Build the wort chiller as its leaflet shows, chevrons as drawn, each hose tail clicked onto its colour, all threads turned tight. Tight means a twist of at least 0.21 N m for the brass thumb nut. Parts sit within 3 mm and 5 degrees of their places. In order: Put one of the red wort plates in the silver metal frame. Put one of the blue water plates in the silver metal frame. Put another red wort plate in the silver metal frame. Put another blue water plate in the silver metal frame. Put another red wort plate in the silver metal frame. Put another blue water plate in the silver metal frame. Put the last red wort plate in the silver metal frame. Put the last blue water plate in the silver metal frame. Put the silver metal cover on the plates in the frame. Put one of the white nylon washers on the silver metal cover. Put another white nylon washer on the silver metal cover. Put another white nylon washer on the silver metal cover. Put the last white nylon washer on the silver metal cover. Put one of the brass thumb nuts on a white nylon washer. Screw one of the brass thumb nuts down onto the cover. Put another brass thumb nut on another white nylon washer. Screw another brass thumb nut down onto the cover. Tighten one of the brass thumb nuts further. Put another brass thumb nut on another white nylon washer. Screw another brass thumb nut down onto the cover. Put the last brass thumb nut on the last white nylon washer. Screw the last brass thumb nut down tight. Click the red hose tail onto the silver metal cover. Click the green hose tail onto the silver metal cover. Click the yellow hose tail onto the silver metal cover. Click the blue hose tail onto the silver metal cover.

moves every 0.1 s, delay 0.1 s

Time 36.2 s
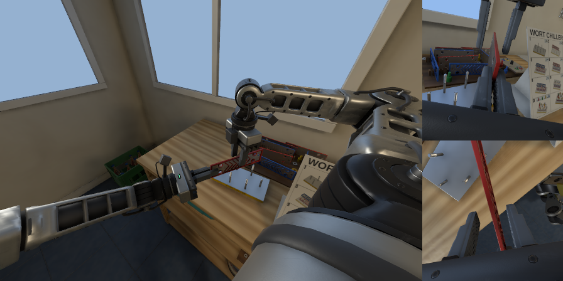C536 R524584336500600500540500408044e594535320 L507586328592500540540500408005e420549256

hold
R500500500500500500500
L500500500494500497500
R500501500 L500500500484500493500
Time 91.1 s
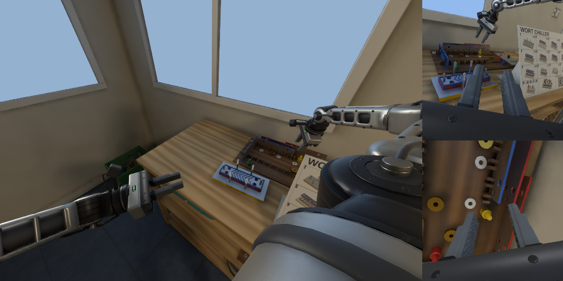C536 R612609388508593535520464591042e607530302 L480584317592500540540500408025e401546240

R524499508503524499500
R515499505502515499500
R507499502501507499500
hold
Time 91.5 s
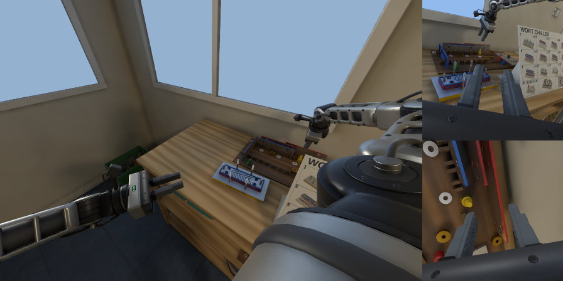C536 R624609392523591533552460576042e605531307 L480584317592500540540500408025e401546240

hold
R500500500500500500500
R500501500500500500494
R501506501
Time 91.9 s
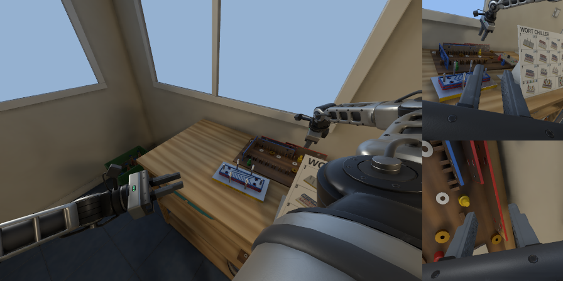C536 R624609392524591533553459574042e604531307 L480584317592500540540500408025e401546240

R503511502
R506519505500501501500
R508525507
R509524508
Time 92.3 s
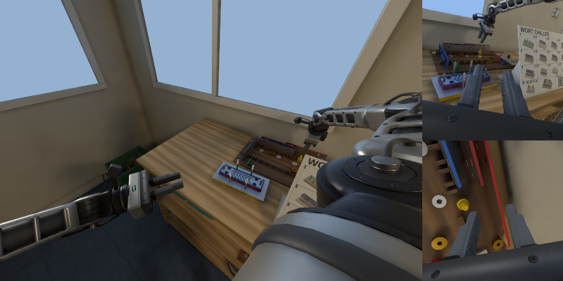C536 R626615393523591533554460574036e603533310 L480584317592500540540500408025e401546241

R507520507
R505515505
R503511504
R502509503
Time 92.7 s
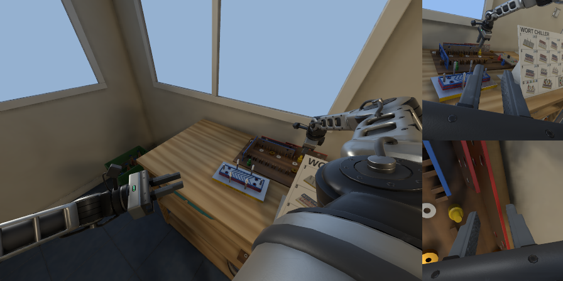C536 R629623396523591533554460574036e597537317 L480584317592500540540500408025e401546240

R502509503
R502507503
R502506502
R501504502
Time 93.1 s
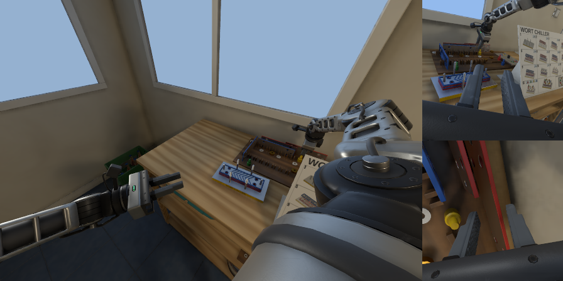C536 R630626397523591533554459574036e594540320 L480584317592500540540500408025e401546240

R501503501
hold
hold
hold
R500500500500500500464
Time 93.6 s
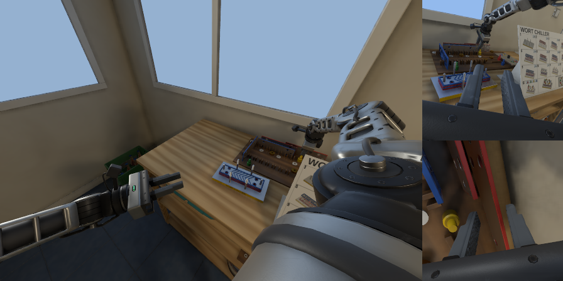C536 R630627398523591533554459574036e592542322 L480584317592500540540500408025e401546240

R500499500 L500500499
R500494500
R500486500
R500473500
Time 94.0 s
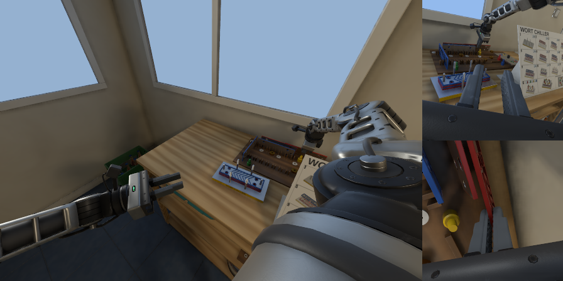C536 R630627398523591533554460574004e593541321 L480584316592500540540500408025e401546240

R498462499
R493458495
R484461490e523488473
R470473483e521490470
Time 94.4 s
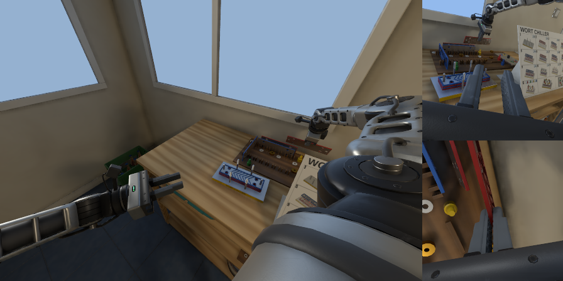C536 R628612397523591533554460574004e600535314 L480584316592500540540500408025e401546240

R458487476
R452495472
R451497471
R450497471
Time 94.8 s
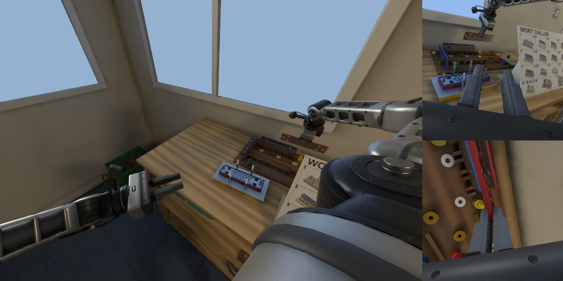C536 R613605388524591534554459574004e608530302 L480584316592500540540500408025e401546240

R450497471e504498491
R450498470499499500500
R451497471499495500500
R455496474498484501500e503499492
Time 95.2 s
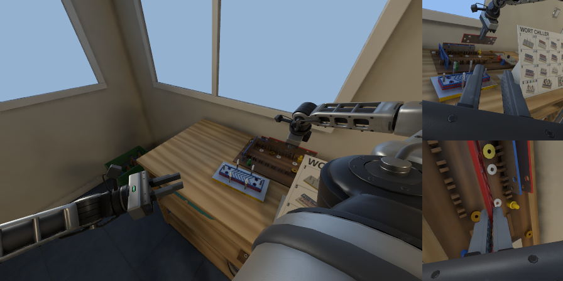C536 R591603376524591534553459574004e610528297 L480584316592500540540500408025e401546240

R459496478496473502500e505500488
R468496484495466502500 L500500500
R476496488496464501500
R480496490496464501500
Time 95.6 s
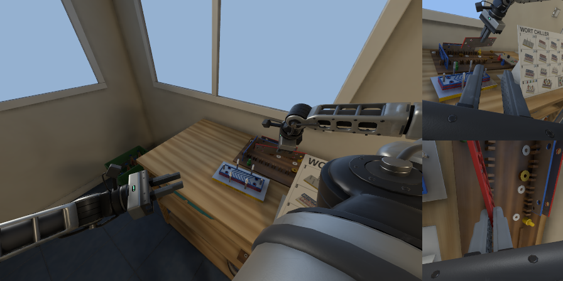C536 R574600367510593536525462589004e611527293 L480584316592500540540500408025e401546240

R481495490496464500500
R482495490496463499500e502500495
R482495489497463499500e500503499
R483495489497464499500e499503502
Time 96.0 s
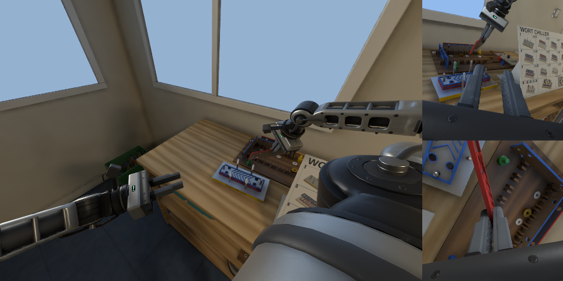C536 R566598362492595531475468591004e612525289 L480584316592500540540500408025e401546240

R483494489497464498500e499502504
R483494489497463498500e498503507
R484495489497463497500e497505510
R485495489498464497500
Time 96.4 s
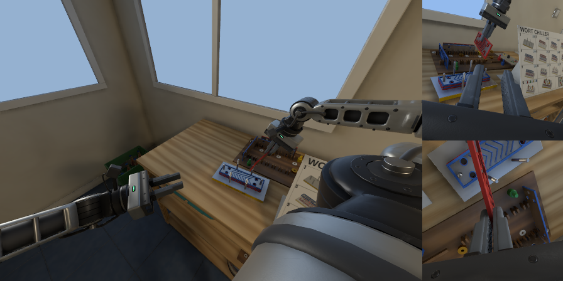C536 R559596357480596519431473567004e612527291 L480584316592500540540500408025e401546240

R485494489499464497500
R485494489499464497500
R485495489499463496500
R485495489500463496500
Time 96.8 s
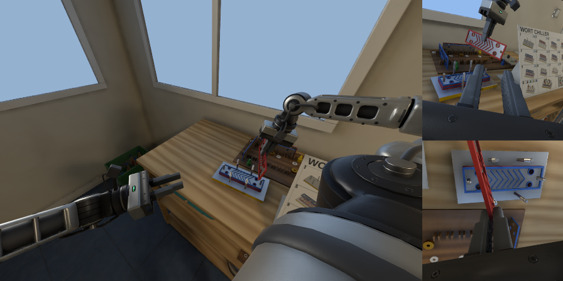C536 R552594353478598505405478522004e610528296 L480584316592500540540500408025e401546240

R486494489500464496500
R486494490501464497500e493508515
R486495490501464497500
R486495491502464497500
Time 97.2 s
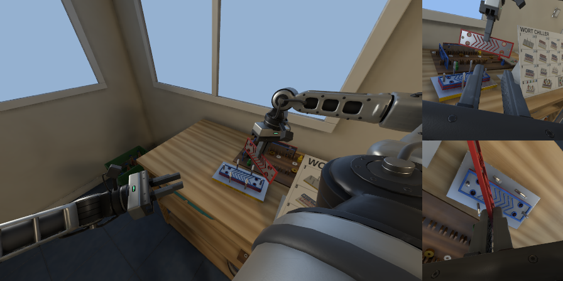C536 R547592349484599496405483475004e607530302 L480584316592500540540500408025e401546240

R487495491502464497500
R487494491502464497500
R486494491503464498500
R486494492503464498500
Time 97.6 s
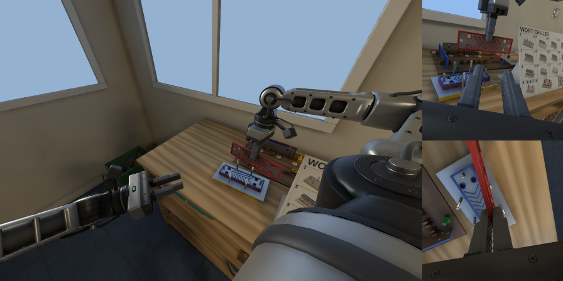C536 R540589344493599491435489424004e604532308 L480585316592500540540500408025e401547240

R486494491503464499500 L501500500
R485494492503464499500 L506501503
R486494492504464499500 L514502506
R485494492504464500500 L527504512
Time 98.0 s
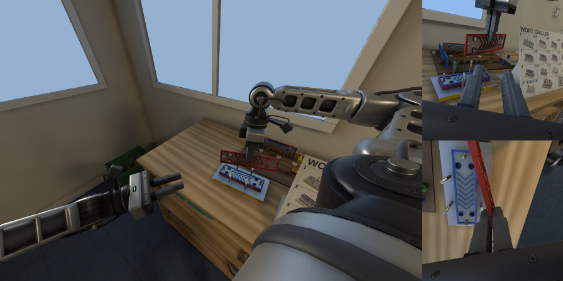C536 R534587341499600494484494402004e600533313 L481585317592500540540500408025e402547241

R485495492503466501500 L537505516
R484496492502473501500 L540505518
R484497492501482501500 L536503517500499500500
R488498494501491500500 L529502513
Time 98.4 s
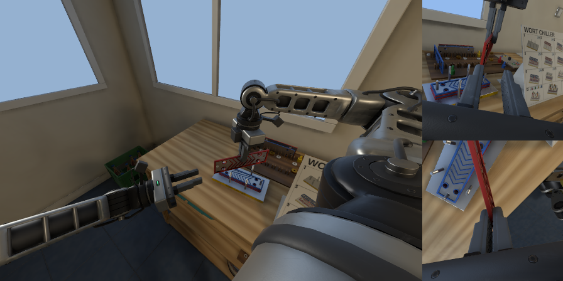C536 R528585337500600499532499405004e597534318 L495587323592500539539500408025e410551249

R493499497 L522500509
L515500506
R499500500500500501500 L508500504500500500475
L503500502
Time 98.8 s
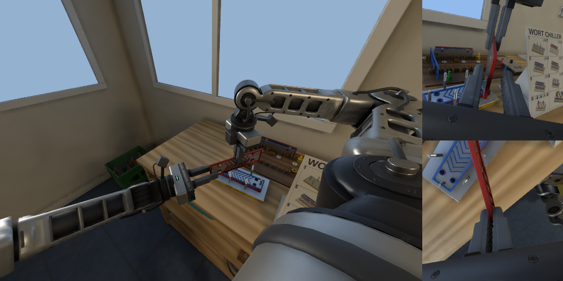C536 R524584336500600500539500408004e594535320 L506587327592500540540500408025e417553254

L501500500
hold
hold
hold
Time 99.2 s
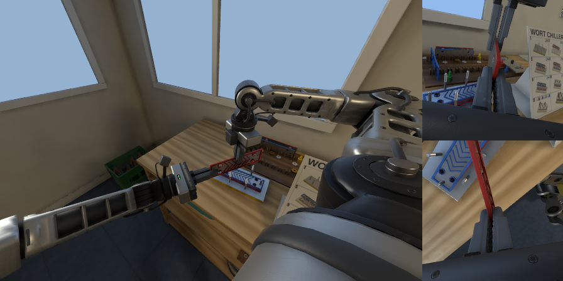C536 R524585335500600500540500408004e595535320 L506587328592500540540500409005e418554254

R499500500500500500540
R499500500500500500540
R500500500500501500540 L500499500
R500500500500501500532
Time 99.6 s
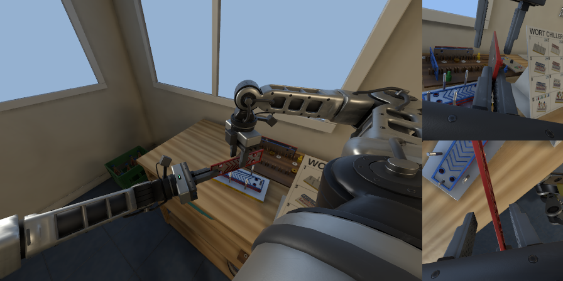C536 R524584335500600500540500408059e594535320 L507587328592500540540500408005e418554254

hold
R500500500
L500500500495500497500
R500501500 L500500500485500493500
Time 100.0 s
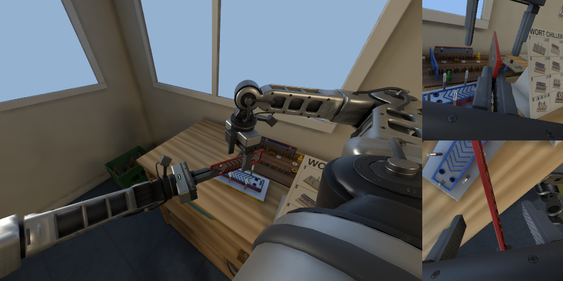C536 R524584336500600500539500408076e594535320 L507587328592500540540499408005e418553254

R500502500 L500499500471500487500
L500499500458500481500
L500500500451500478500
L500500500449500478500
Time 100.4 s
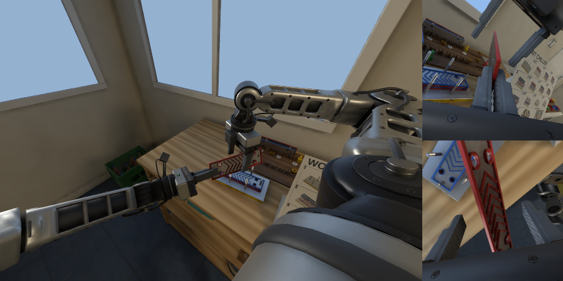C536 R524585336500600500539500408076e594535320 L507587328592500540534448422005e419550256

L500499500450500478500
L501499500451501478500e504491503
L500500500459501482500e501500501
L500500500471500487500
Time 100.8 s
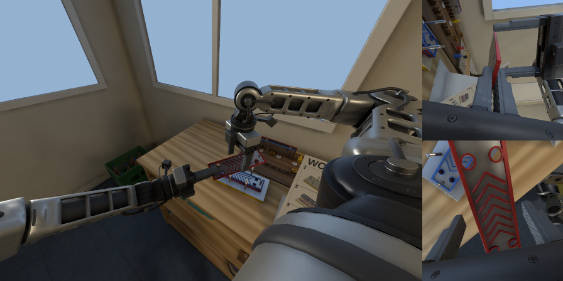C536 R524585336500600500539500408076e594535320 L507587328592500540509403479005e422545258

L500500500484500492500
L500500500493500497500
hold
R500500500
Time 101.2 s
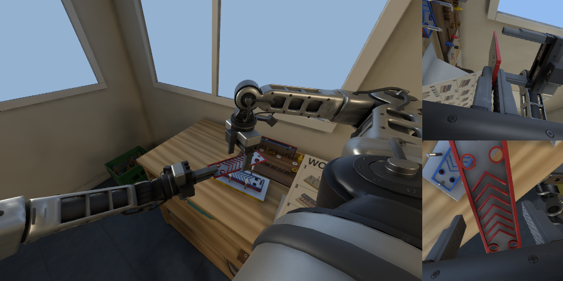C536 R524584336500600500539500408076e594535320 L507587328592500540500400501005e422544258

hold
R501501500
R502504499
R502506498
R502506498
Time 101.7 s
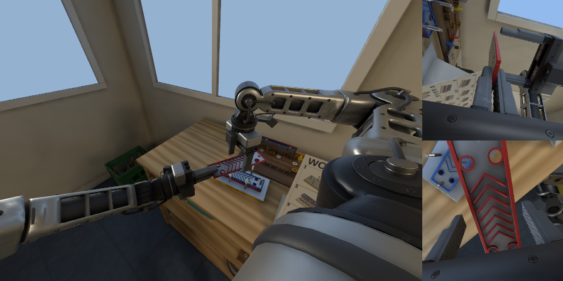C536 R524586335500600500539500408076e595534320 L507587328592500540500400500005e422544258

R501504499501501500460
R500502500501501500460
R500501500500500500460
R500500500500500500490
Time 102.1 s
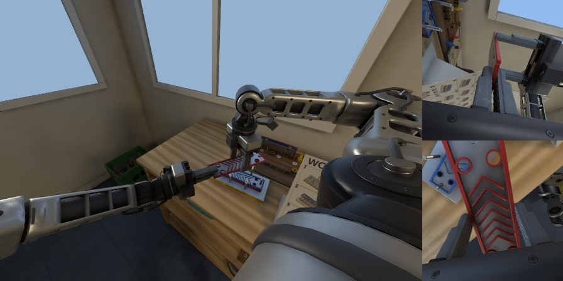C536 R525587335500600501539501408057e595534319 L507587328592500540500400500005e422544258

R500500499500500499490 L500499500501500499520
R500500500500500499490
L500500500500500500500
hold
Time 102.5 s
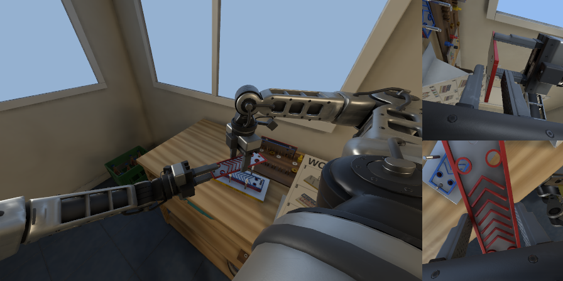C536 R525587335501600501539500408057e595535320 L507586328592500540500400500025e422545258

R502499501 L497500498
R507500503 L493499496
R513505510500507501500 L484498493
R518515519500517500500 L474498489
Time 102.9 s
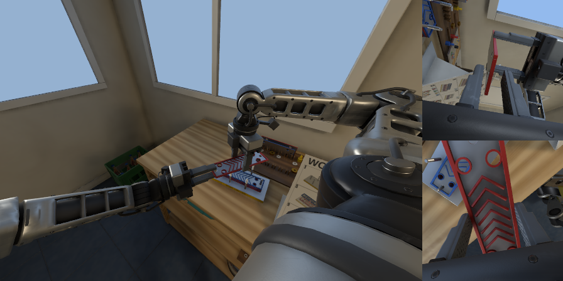C536 R527587336500600500538500407057e596534319 L505586327592500540500400500025e421544258

R518524525500527500500 L466497485
R513531529500535500500 L463497483
R510534529501539500500 L464497484
R509535529501540500500 L469497487
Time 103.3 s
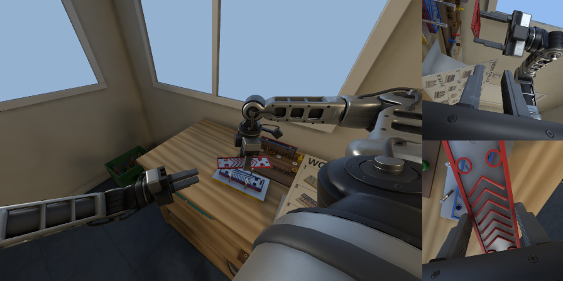C536 R533599347500600500495500400057e598533316 L490585321592500540500400500025e411540252

R508533526501535500500 L476498490
R506530519500525500500 L485499492
R503522510501514500500 L492499496
R501513504501506500500 L497499499
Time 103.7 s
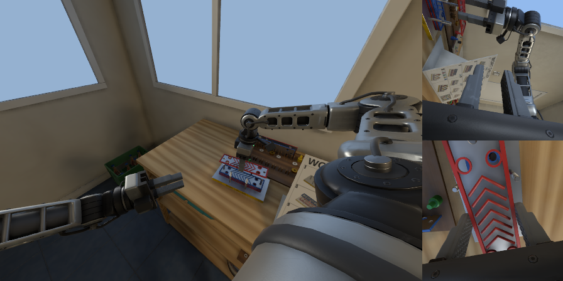C536 R537613357501600500452500412057e595536319 L481584316592500540500400500025e405537247

R500505501
hold
hold
hold
R500502499
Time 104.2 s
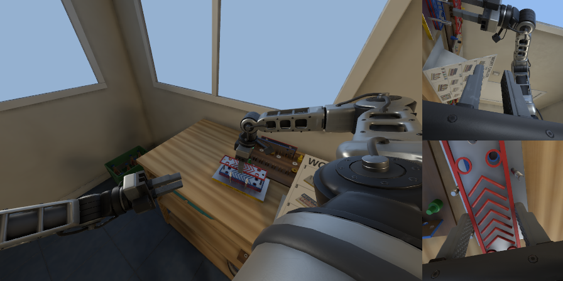C536 R537615357500600501449501414057e594537320 L480584316592500540500400500025e405536246

R500505499499500501500
R500509499
R500512500
R500513500
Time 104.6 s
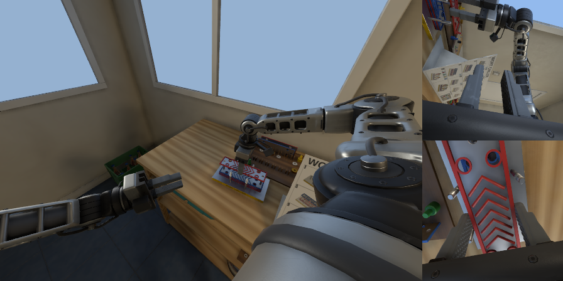C536 R537618357500600499449499414057e594537320 L480584316592500540500400500025e405536246

R500512500
R500516500
R500521500
R500518500500499500500
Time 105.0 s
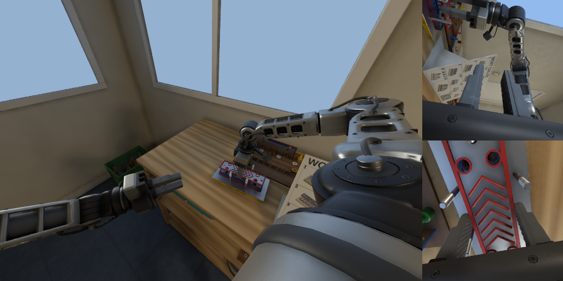C536 R537625357500600500450499414057e592539322 L480584316592500540500400500025e405536246

R500511500
R500505500
R500503500
hold
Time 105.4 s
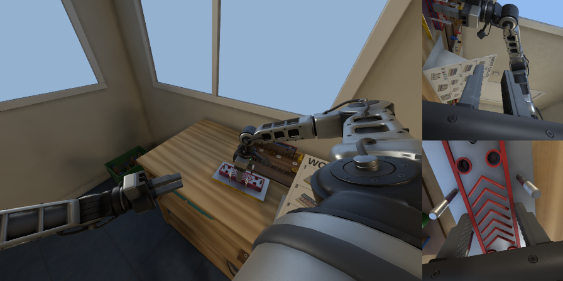C536 R537629357500600500450500413057e591541323 L480584316592500540500400500025e405536246

hold
R500502499500500500511 L500500500506500503500
R500501499 L500500500514500506500
R500494500 L500500500526500511500
R500484500 L500500500536500516500
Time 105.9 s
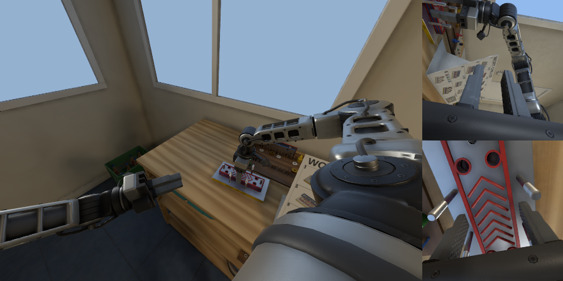C536 R537629357500600500450500413068e591541323 L480584316592500540504401490025e405537246

R500472500 L500500500543500518500
R502463502499503500474 L500500500545500519500e493516490
R509466508498517501500 L500500500546499520500
R517475515498531502500 L499500500546499520500
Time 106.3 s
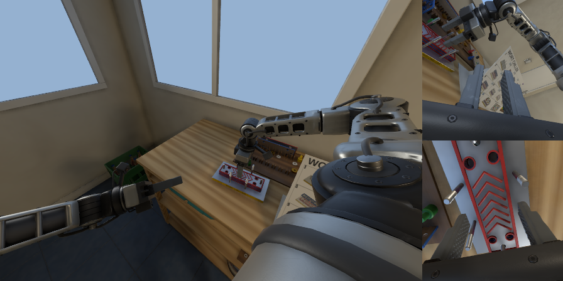C536 R537618357500600500449500414051e594537321 L481584316592500539527427437025e402542243

R521487520497540503500 L500500500541500518500e498508496
R522495521497543503500 L500500500535500515500
R523498522498544503500 L500500500525500510500e499501498
R523498522499544503500 L500501500515500506500
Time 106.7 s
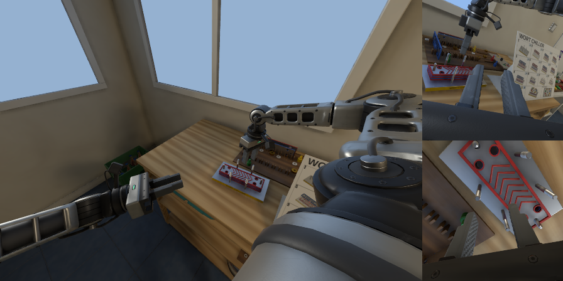C536 R545612365495600497412494453042e597535318 L480584316592500540539485409025e401547240

R523498523500543504500 L500500500507500503500
R524498524500543504500 L500500500
R524499523501544504500e504501496 Le500500499
R523499523502544503500
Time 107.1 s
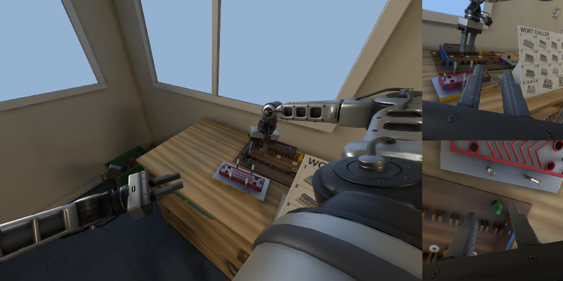C536 R555610374489599501402489516042e598533316 L480584316592500540540500408025e401547240

R524498524502544503500
R525498524502544503500 L500500500
R525498524503543502500
R525498523504543502500
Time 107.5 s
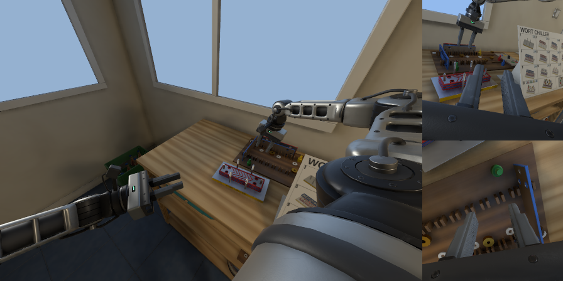C536 R566610384488599512433483572042e599533315 L480584316592500540540500408025e401547240

R526498524504544501500
R527498524504544501500
R526498523504544500500
R526498522504543499500
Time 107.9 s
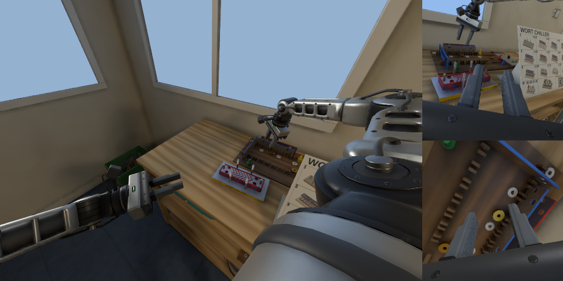C536 R577609395497597522490477597042e598534316 L480584316592500540540500408025e401547240

R524498519504539499500
R521499516503534499500
R514499512502524499500
R508499507501515499500
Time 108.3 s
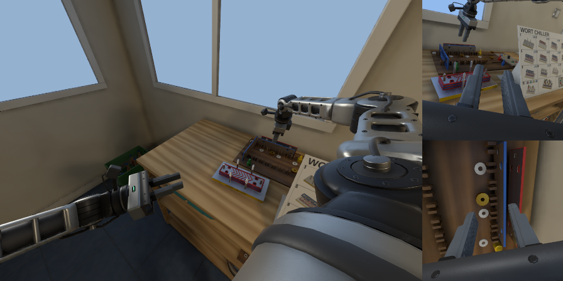C536 R587608403512596525545473585042e594537321 L480584316592500540540500408025e401547240

R504500503501507499500
R502500501
hold
hold
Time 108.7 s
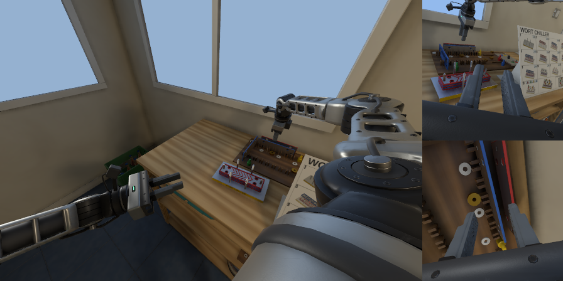C536 R590608405517596524556471578042e592538323 L480584316592500540540500408025e401547240

R502504500500500500481
R504511501
R506521504
R508529506
R507529506
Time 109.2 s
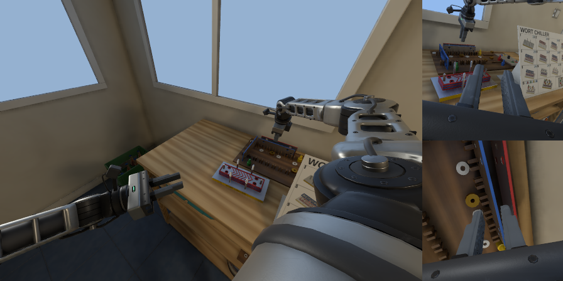C536 R591613406517596524556471578023e590540324 L480584316592500540540500408025e401547240

R506525505e486509511
R504519504e488508508
R502513505e490508506
R502510502
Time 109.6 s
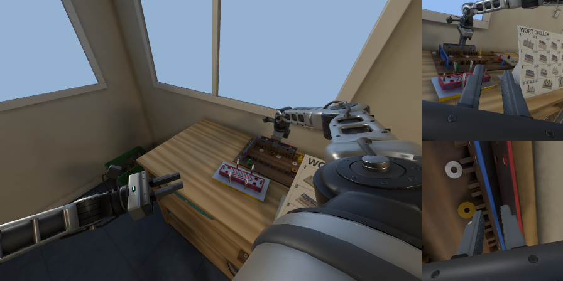C536 R594624408517596524556471578023e584544328 L480584316592500540540500408025e401547240

R501506502
hold
R500501500
hold
